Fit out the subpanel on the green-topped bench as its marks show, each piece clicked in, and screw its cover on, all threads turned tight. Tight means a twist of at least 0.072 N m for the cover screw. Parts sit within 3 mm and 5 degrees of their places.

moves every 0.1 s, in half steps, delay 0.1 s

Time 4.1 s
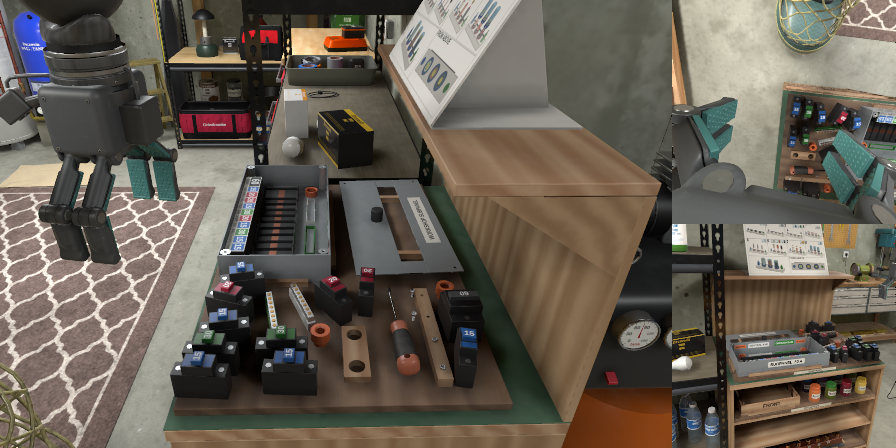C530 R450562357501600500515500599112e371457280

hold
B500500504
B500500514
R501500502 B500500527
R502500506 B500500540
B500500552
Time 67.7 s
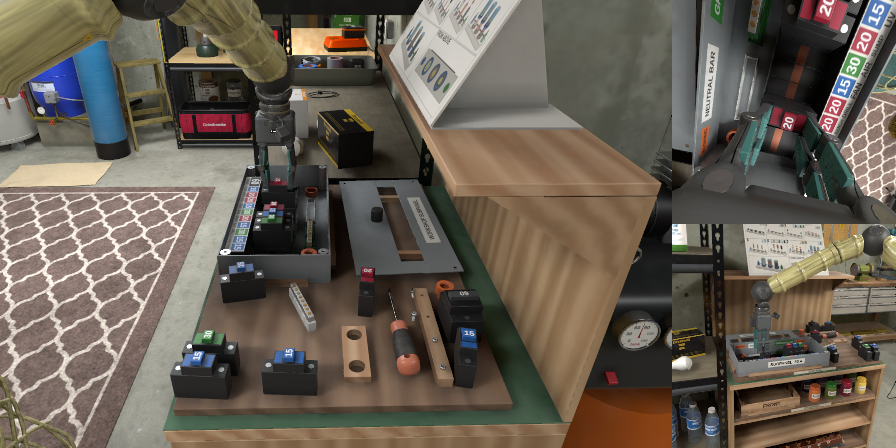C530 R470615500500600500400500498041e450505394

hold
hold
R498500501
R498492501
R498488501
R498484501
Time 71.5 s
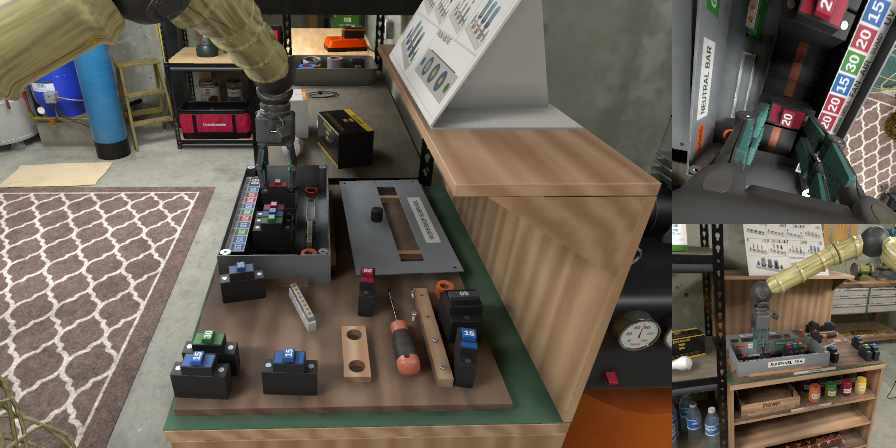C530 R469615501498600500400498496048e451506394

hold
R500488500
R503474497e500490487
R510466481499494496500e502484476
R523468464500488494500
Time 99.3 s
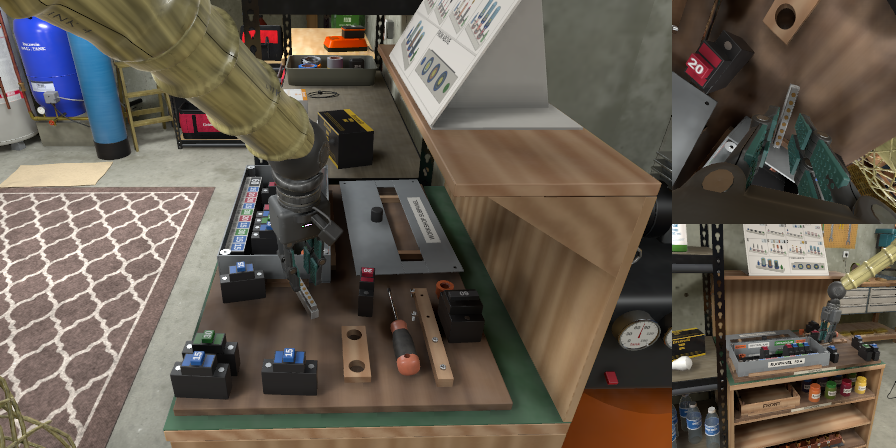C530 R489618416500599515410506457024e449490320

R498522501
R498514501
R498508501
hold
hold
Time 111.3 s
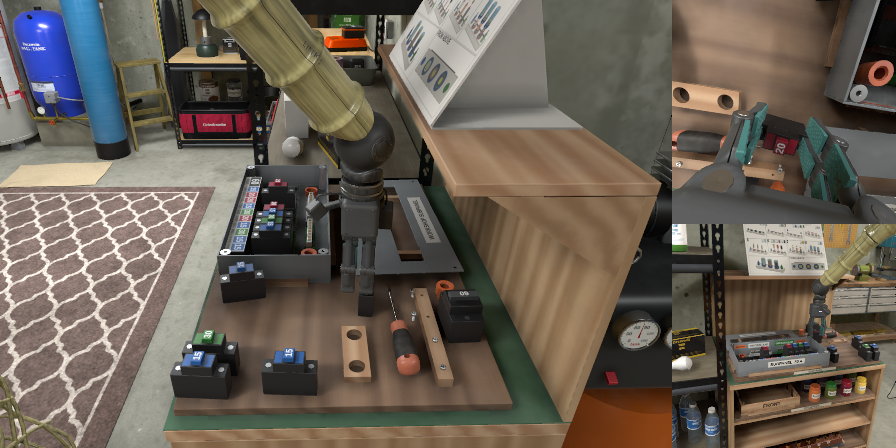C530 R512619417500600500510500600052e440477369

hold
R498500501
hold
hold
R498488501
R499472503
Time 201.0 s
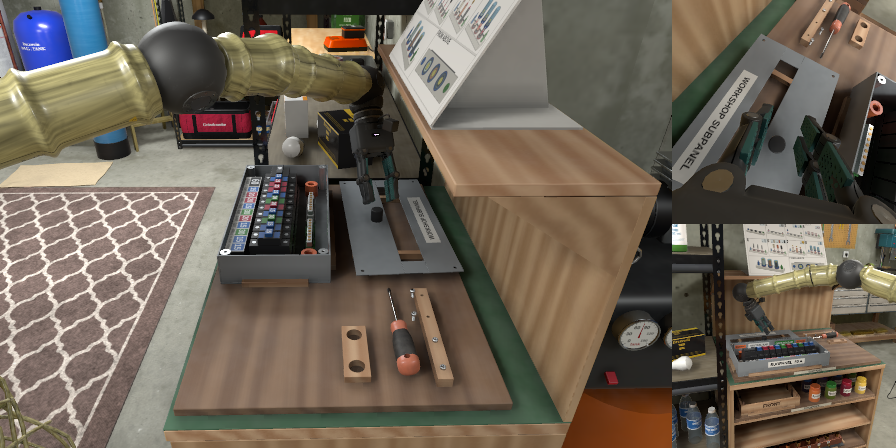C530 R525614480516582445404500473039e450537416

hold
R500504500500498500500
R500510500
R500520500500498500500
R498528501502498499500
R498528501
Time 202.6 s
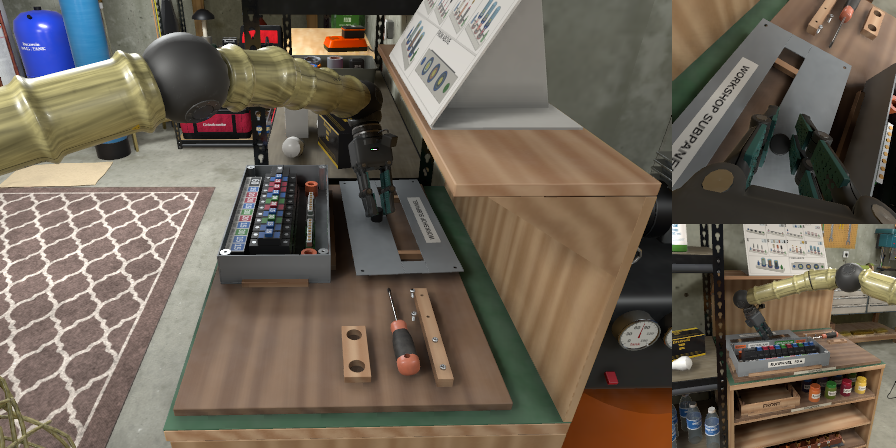C530 R525621480517582445404501472025e451540416

hold
R500488500
R498474501
R489448500e502468489
R477426500499504498500
R458410502501510497500
R443414501501518497500
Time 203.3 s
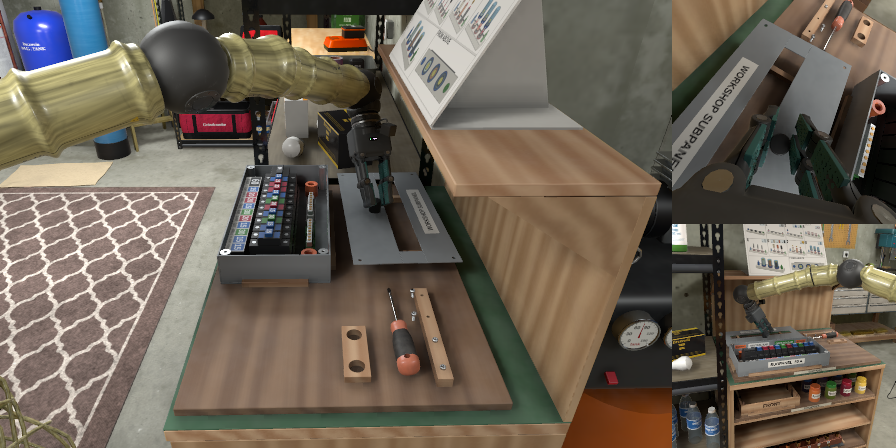C530 R523613480515582445404499473025e451535414

R426430501499530498500
R413448499500540500500e498458482
R406466499500544500500e493456486
R408478499499546498500e487454492
R415486500499546498500e489464493
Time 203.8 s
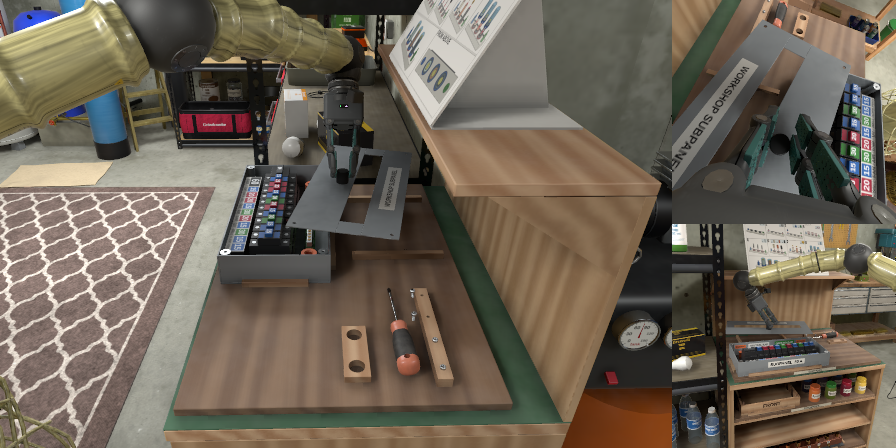C530 R503598480498582443400499502025e449521410

R424490501500546500500e499476485
R434494500500546500500
R442494499499548498500
R449492501497546499500
R454492502497546499500
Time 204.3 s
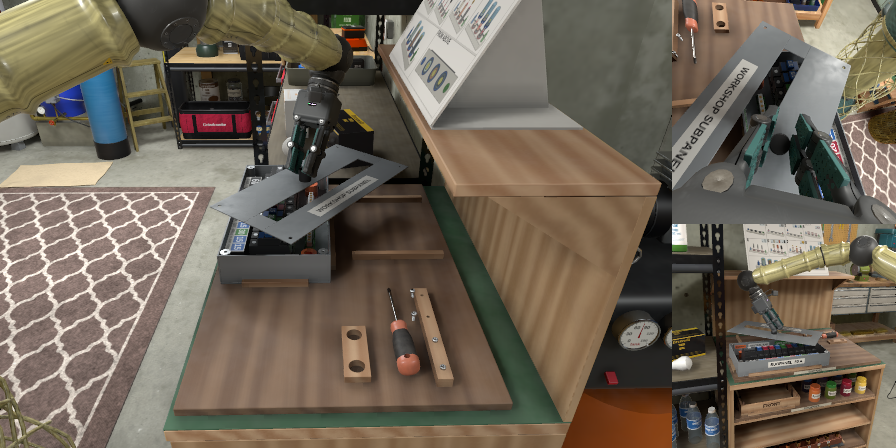C530 R484598479474582449411500545025e449514405

R463494503499546498500e512490468
R471494502499546498500e513492466
R477494500500546500500e512490468
R481494500498546501500
R486494503497546499500
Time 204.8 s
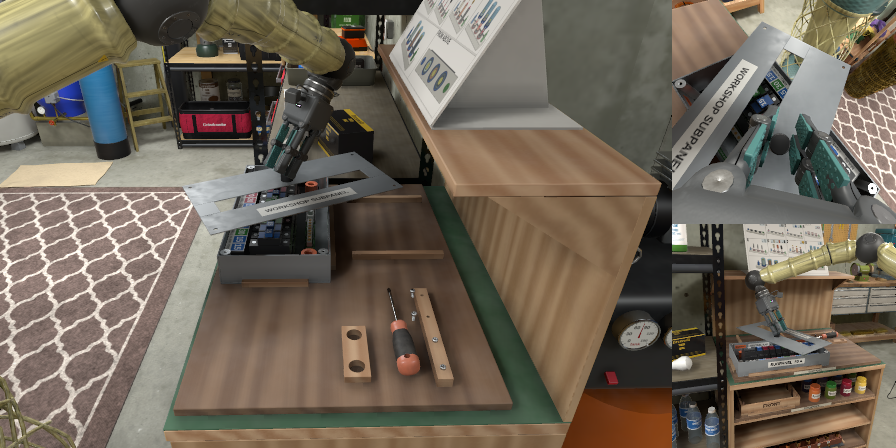C530 R474597480454582465439499579025e452511397

R492494503497546499500
R496492501499546498500
R501492502500546500500
R503492503498546501500e509488461
R507494502498546501500
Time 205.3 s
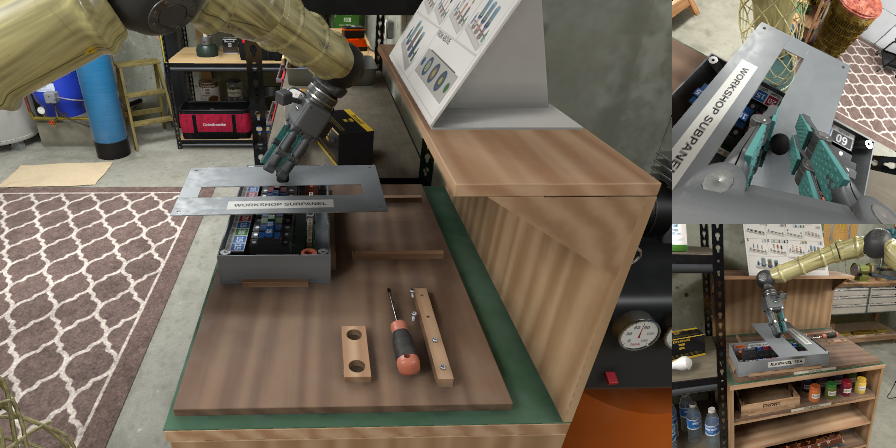C530 R472597480444582489479499598025e454507387

R509494501497546499500
R511494500497546499500
R511492502498546501500
R516492503498546501500
R516494503498546501500e498482465
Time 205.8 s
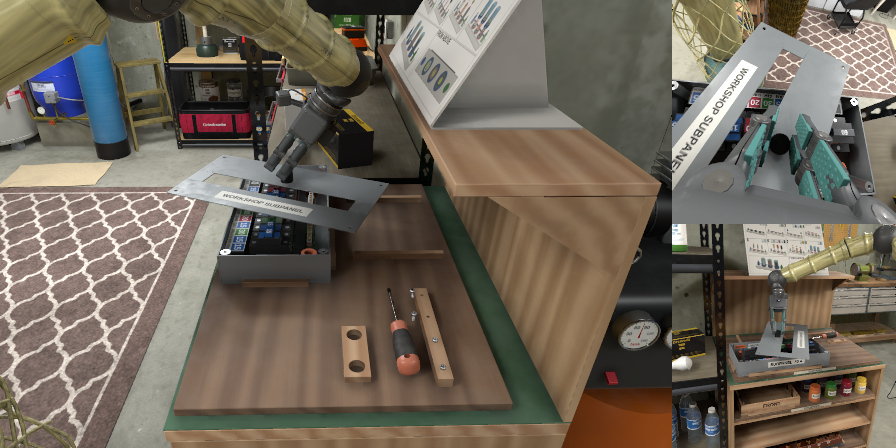C530 R474597481444582514523499597025e455502376

R515494501498546501500
R515492499498546501500
R515492501498544501500
R513492502498544501500
R513494502498546501500
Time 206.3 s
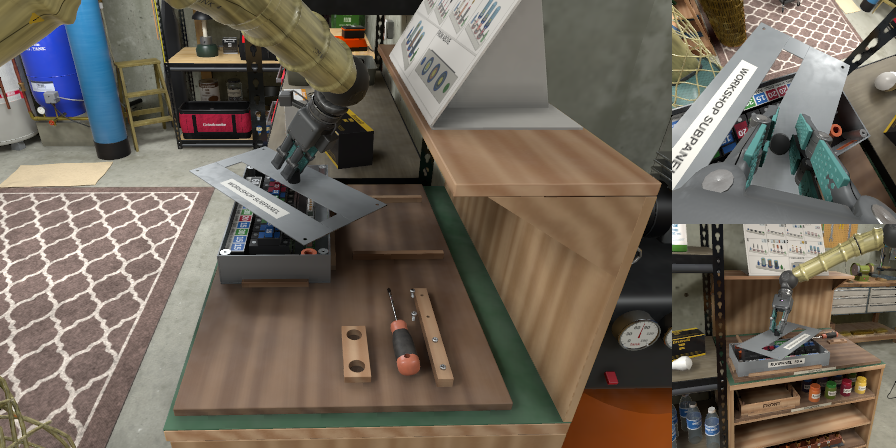C530 R479598482455581537563499578025e454496366

R511496500498546501500
R508496499498544501500e481470490
R504498501498542501500
R504500499499540503500
R499502498499534503500
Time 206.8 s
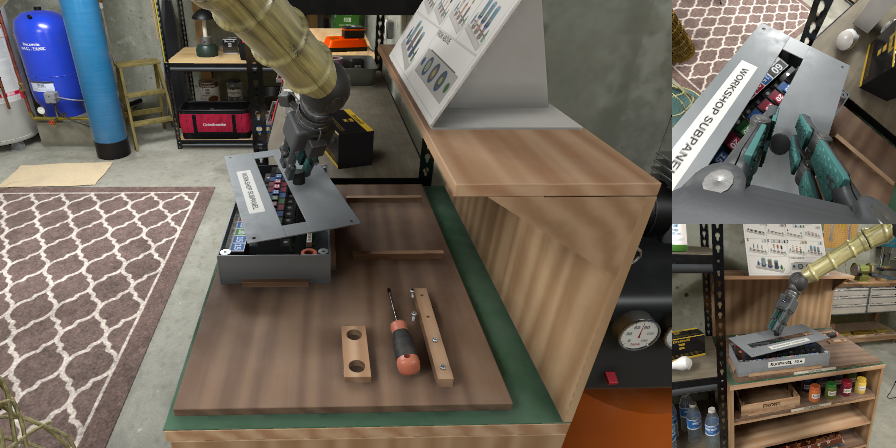C530 R482598482476582552590499543025e448487363

R497502499498524501500
R497502499498514501500
R499502498499506503500
R499502498499502503500
hold
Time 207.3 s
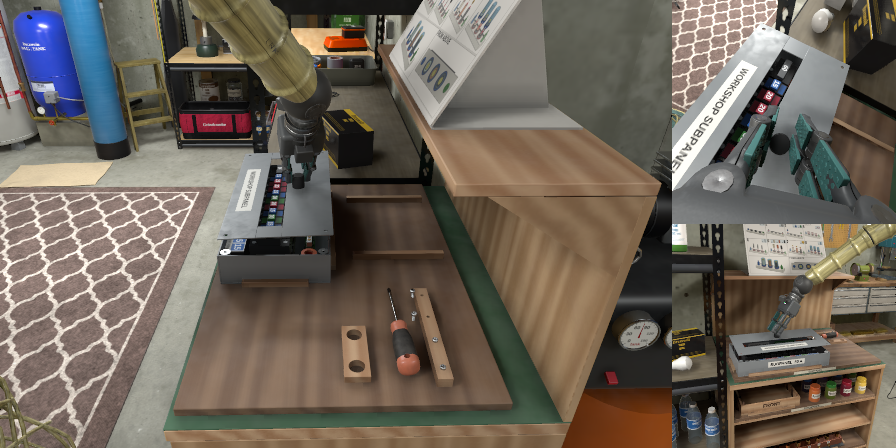C530 R482601482487582556597499523025e444482364

hold
hold
hold
hold
R497496499501500504500
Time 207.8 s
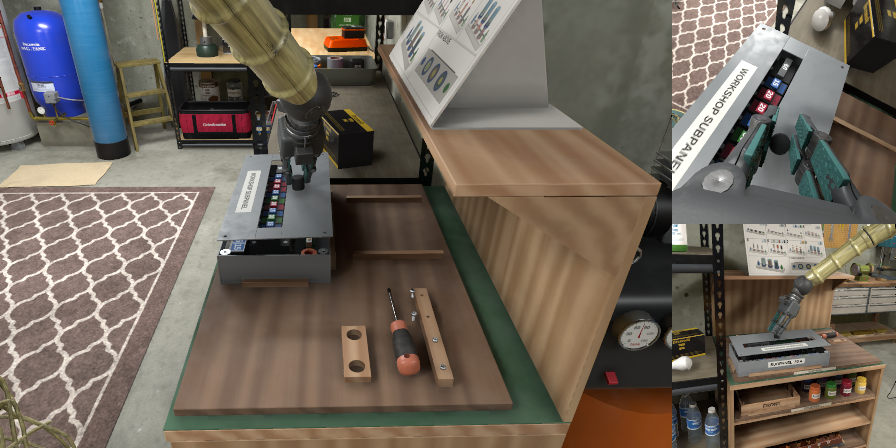C530 R482601482487582556597500523025e444482365

R496500499502502506500
R496506499502502506500
R497508499500500506500
R497510499
R498508501
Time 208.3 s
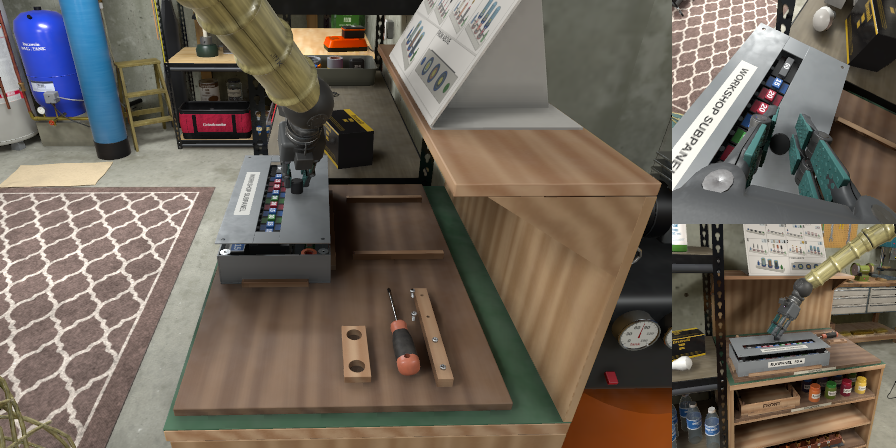C530 R481604482484581557597503523025e447485364

R497504499
R499498498
R499496498
hold
hold
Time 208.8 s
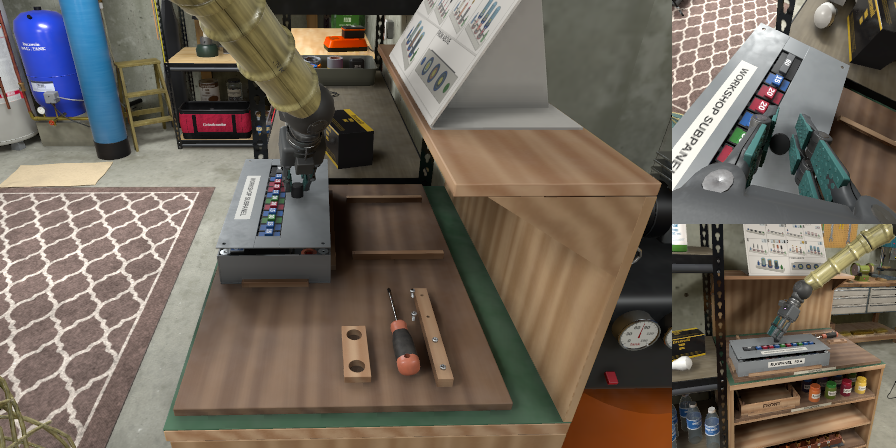C530 R481606482484581557597503523025e448486364

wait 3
R499494498501500502500
R499496498
R499498498
R497500499
R497504499
R497506499
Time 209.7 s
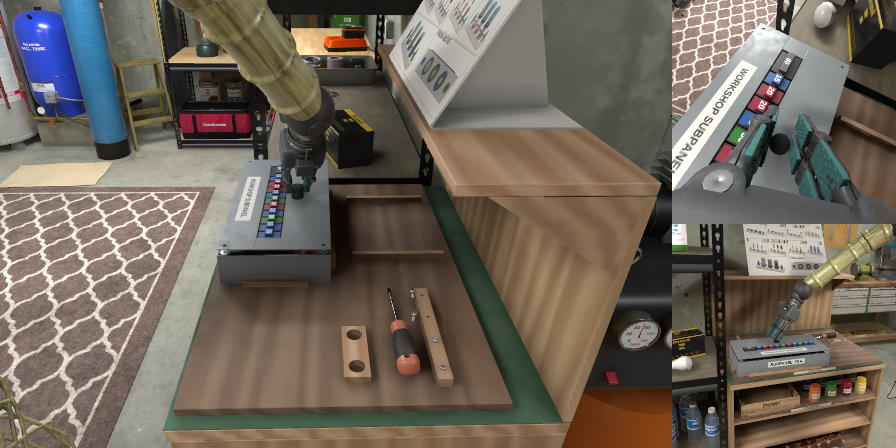C530 R481607482484580557597503523025e448487364

R497506499
R499502498
R499500498
hold
hold
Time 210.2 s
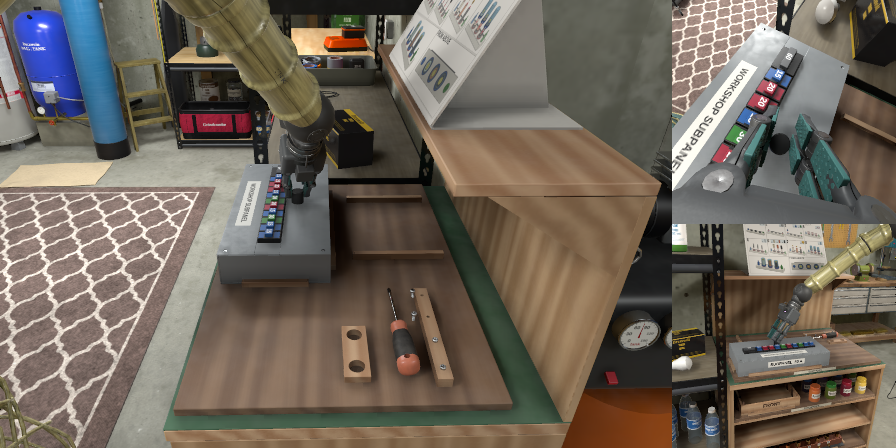C530 R481609482484580557597503523025e449488364

R498500501500500500510
R498500501500500500506
hold
hold
hold
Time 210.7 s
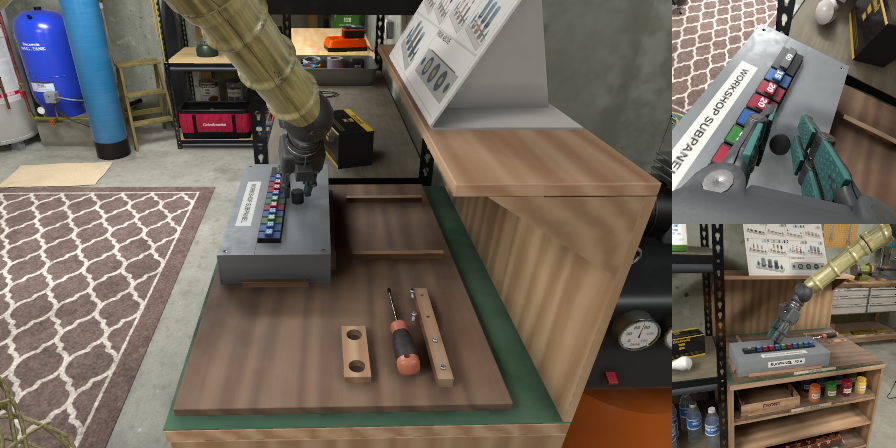C530 R481609482485580558597502523031e449488364

hold
hold
R498486501
R500474500499500498500
R504466494501492491500
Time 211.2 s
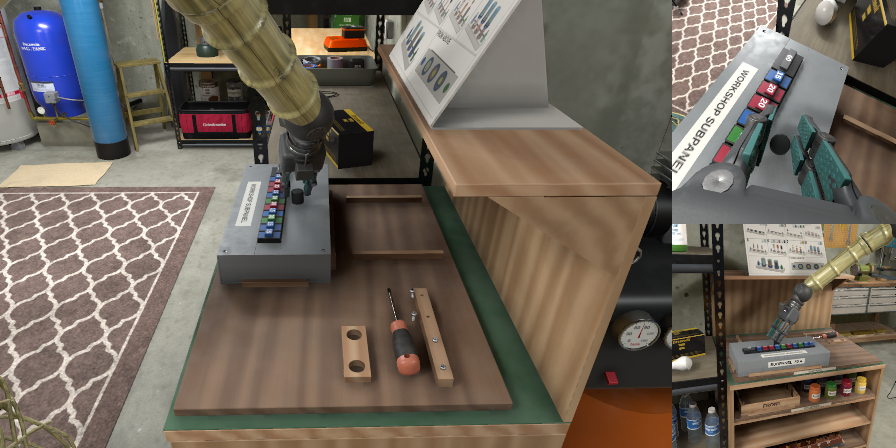C530 R481607482485580557597502523031e449488364

R508468487501482485500
R515478478500470475500e498490475
R521492469498458465500
R524500466499452460500
R526500465498452458500
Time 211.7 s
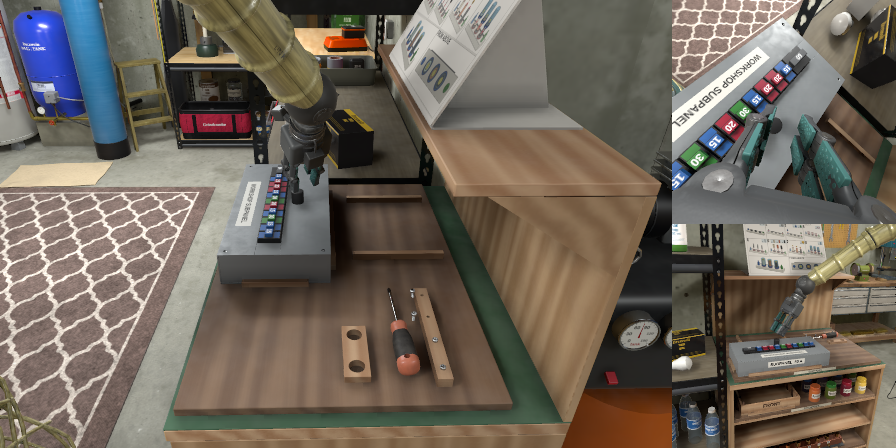C530 R485602477489584554586481547031e447484359

R526500465496450459500
R524498466496448459500
R526498465495450462500
R525500463493450462500
R525500463491448463500e503502473
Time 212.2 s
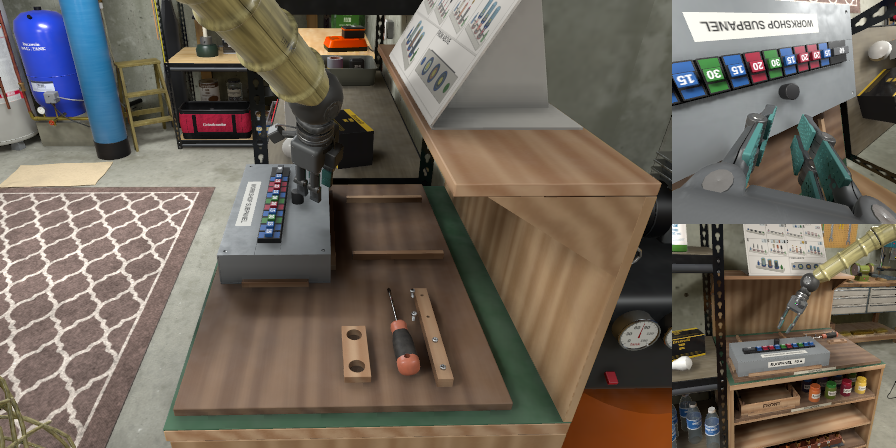C530 R492602467497588548544458580031e447484353

R526500465491448463494
R526500465490446465500
R523500464490446465500
R526500465488448466500
R526498465488446466500
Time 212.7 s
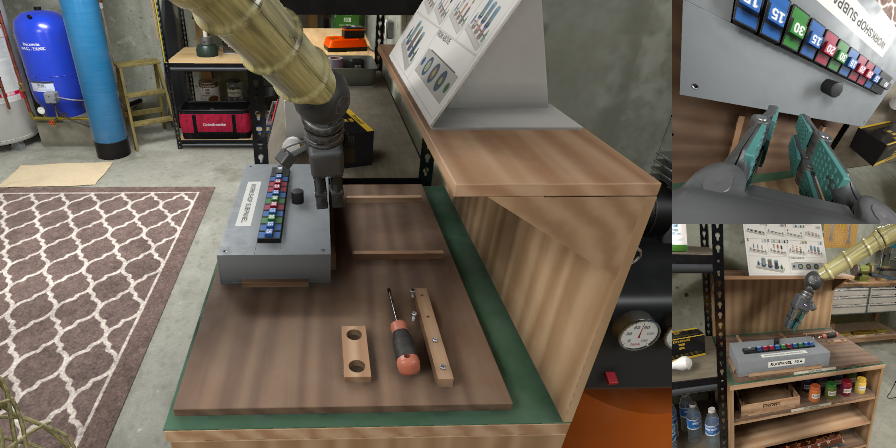C530 R500602457506591541485460591025e448485345

R524500466486446467500e503506473
R525500463485446469500
R525500463483446470500
R525500463483446470500
R524500466481446471500
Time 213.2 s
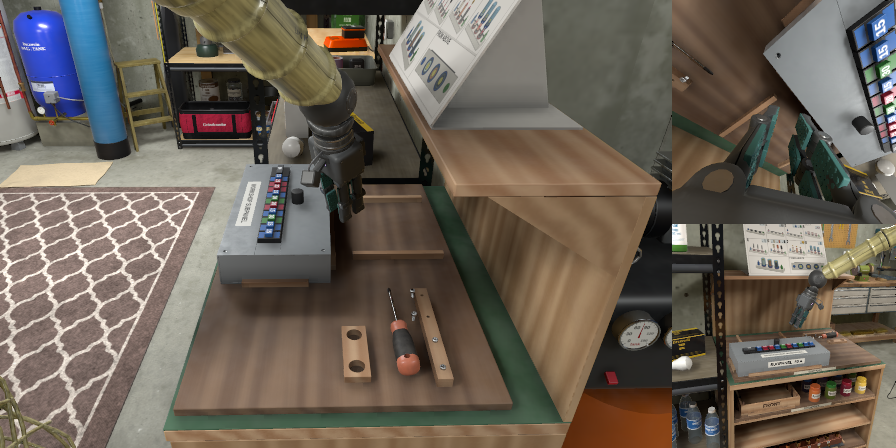C530 R507602447515593533433485573025e449486338

R523500464482444473500
R525500463480444473500e503510473
R527500463478446474500e503508478
R526498465478446474500e502506480
R525498468477446476500e502506480
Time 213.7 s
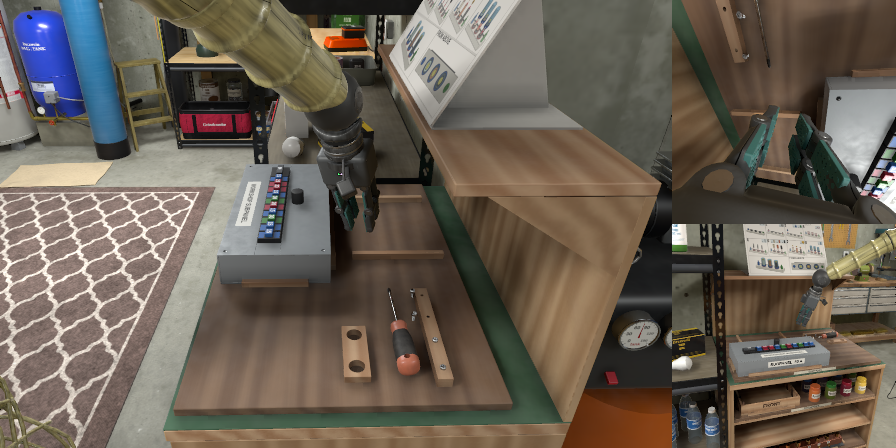C530 R514602437523594525406516529025e450488332

R524498466475444477500
R526500465475444477500
R525500463475444477500
R523498464474446480500e500504483
R523498464472446480500e501506485
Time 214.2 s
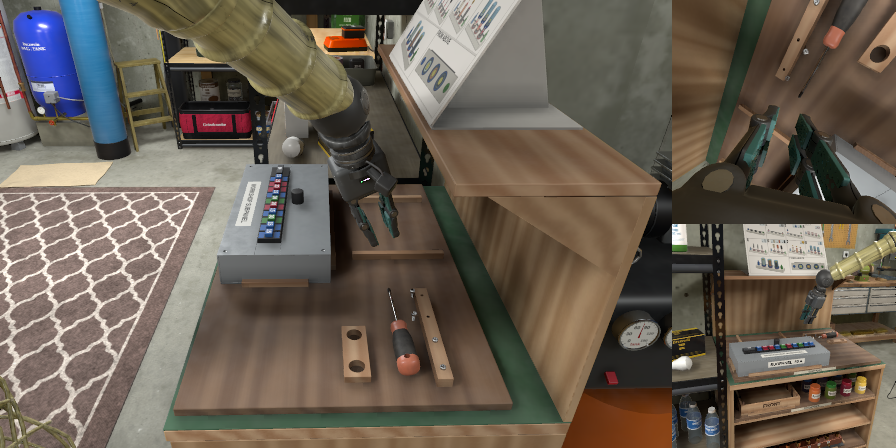C530 R521602427532593518411536473025e450490327

R526500465470446481500e500504487
R526500465470446481500e500502489
R526500465469446484500e499500490
R525502463467446484500e499502492
R526506465467448484500e500502494
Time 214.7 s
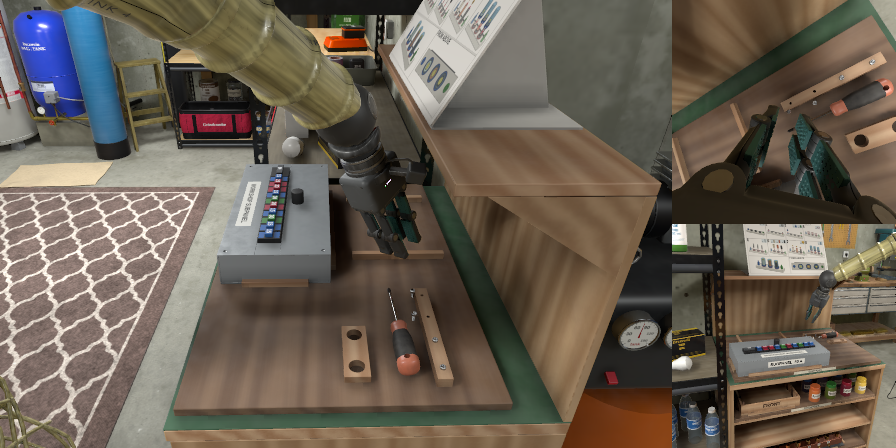C530 R528603417540591510444533424025e450491323

R524514466467448484500e501502497
R523522464466448487500e503504503
R522534467466450489500e507508508
R522546471469456490500e512514515
R516556479476468494500e515518518
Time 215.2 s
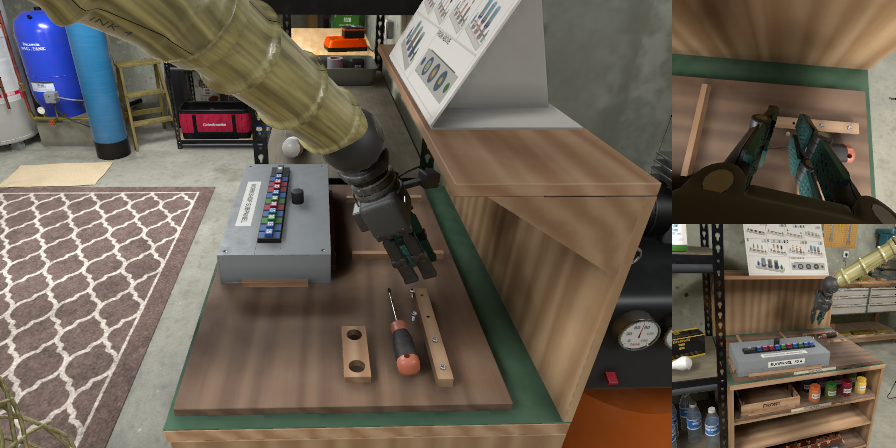C530 R535609408548588504490510401025e451492322

R508554487485482495500e515520518
R502536495495492498500
R497520499497498499500
R498506501
R499504503
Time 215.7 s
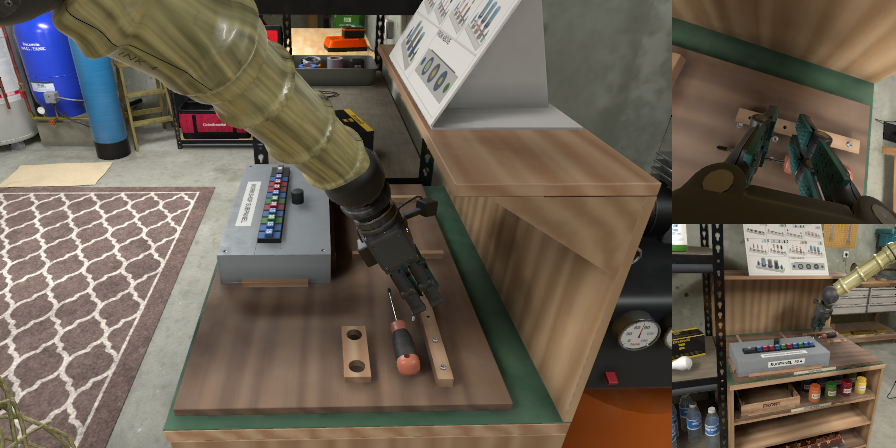C530 R537619405550586501502500400025e454496326

hold
hold
hold
R501504504
R503510508
R505520507
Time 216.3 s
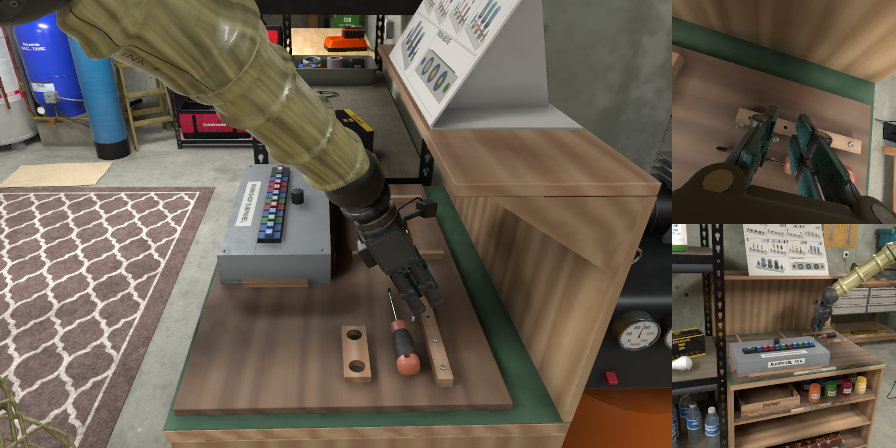C530 R537620405550586501502500400025e454497327

R502524506
R501520502
R498510501
hold
R498500501
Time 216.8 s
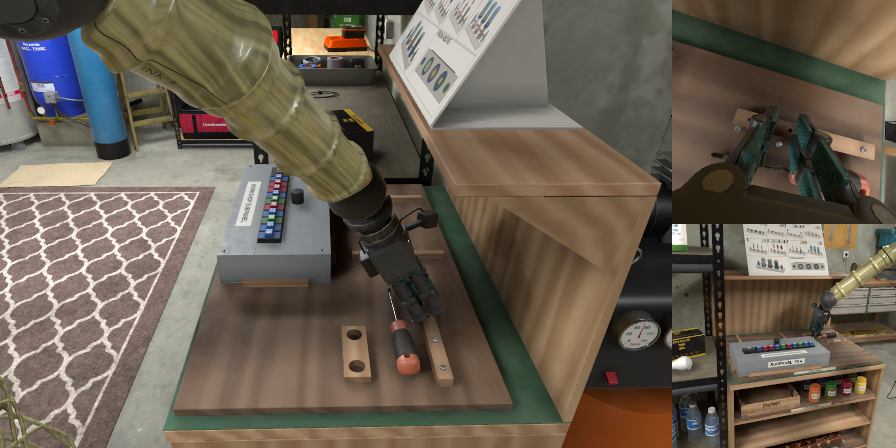C530 R538625406550586501502500400025e456499330

R500500500500500500475
hold
hold
hold
hold
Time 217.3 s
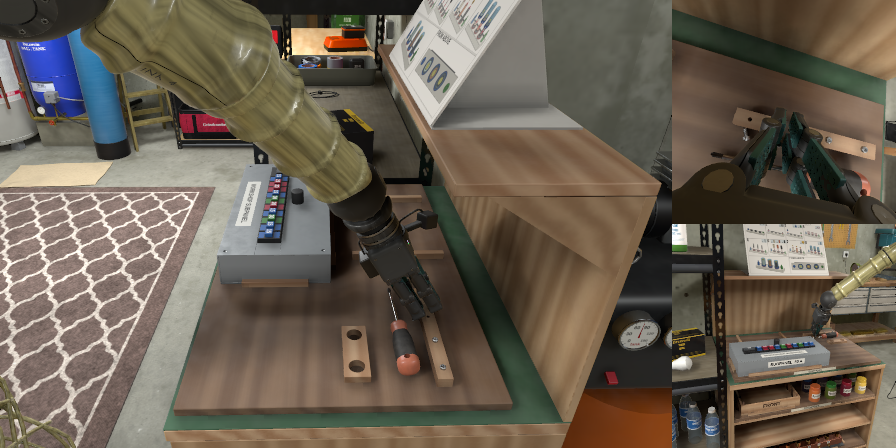C530 R538625406550586501502500400008e456499330

hold
R499486503e499498490
R499470503
R498446501
R492430503e476468481
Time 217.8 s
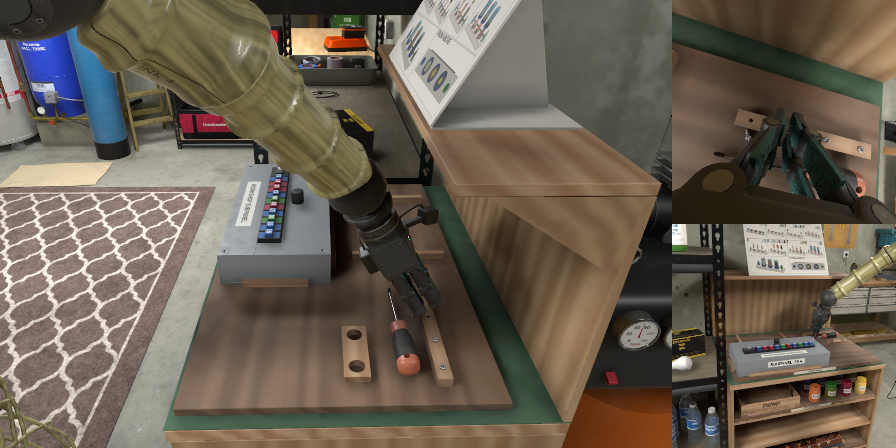C530 R538622406550586501502500400007e456498328

R472426510501506502500e474462486
R448438516501514502500e473456501
R426454524499522503500e471452519
R404468530499526504500
R394478531499528504500
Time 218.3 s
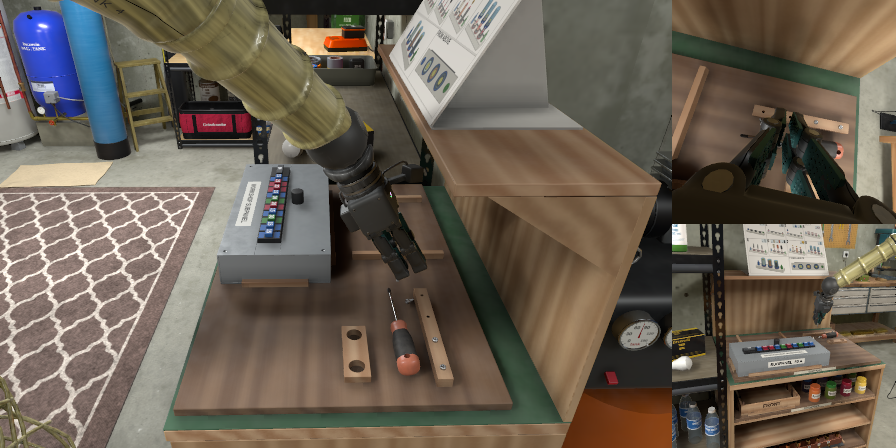C530 R528606409549587497493501400007e448487327

R392484532499530504500e472456548
R391494533499530504500e476464553
R391498533499530503500e476466559
R391500533498532501500e477468566
R391500534498532501500e475470568
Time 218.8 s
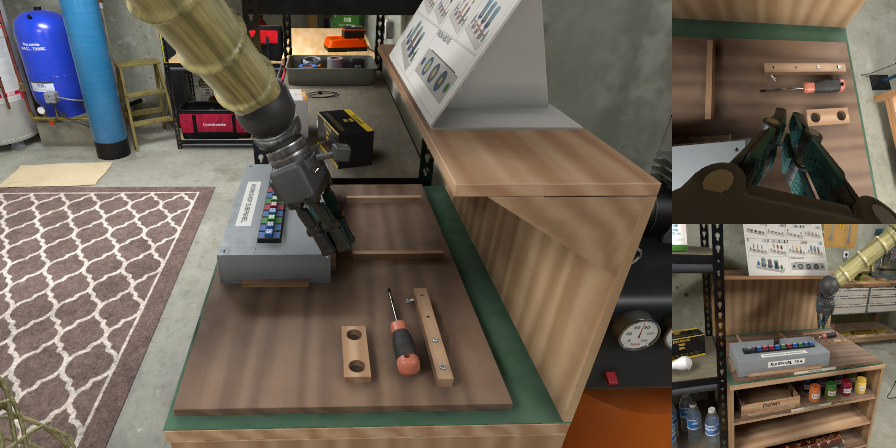C530 R499603417545588485467501406007e441475340

R389502535498530501500e472472571
R391504533498530501500e471476574
R392504532497530499500e471480574
R394506531497530499500e472484576
R412510527497524499500e477490566
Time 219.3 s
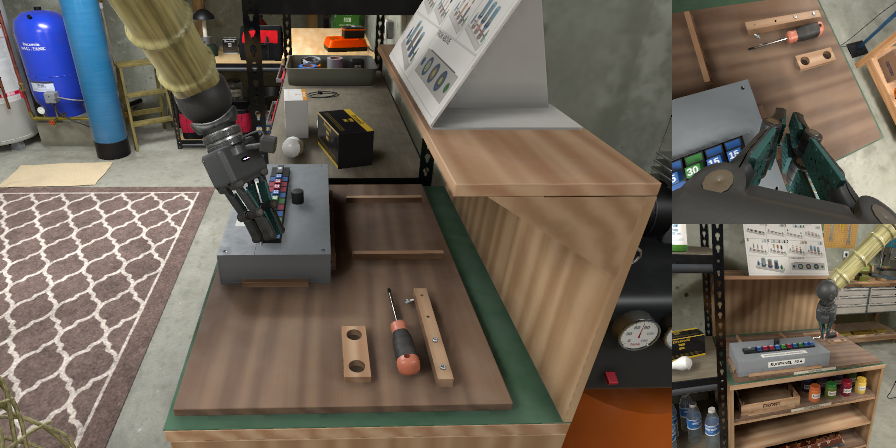C530 R470603426540587472442500418007e433468358

R433512522497518499500e483496555
R460514512499512498500
R480512505500506500500
R494508502
R498504501
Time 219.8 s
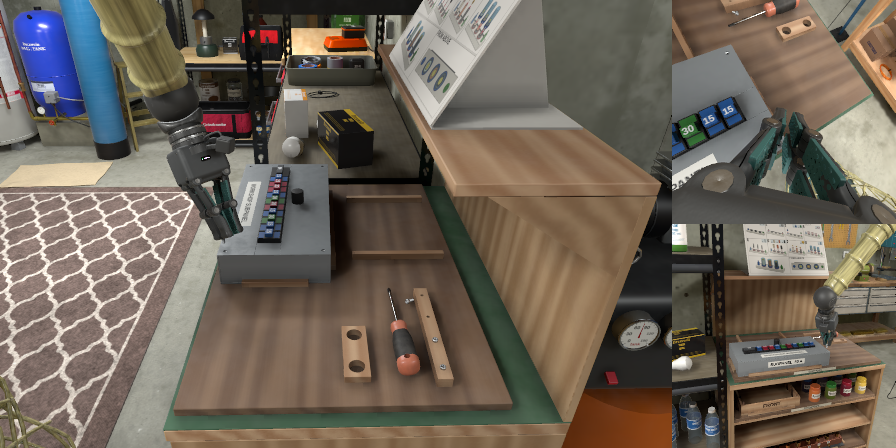C530 R455606431537586466431501427007e428466371

hold
hold
hold
R502502499
R504506499502500499500
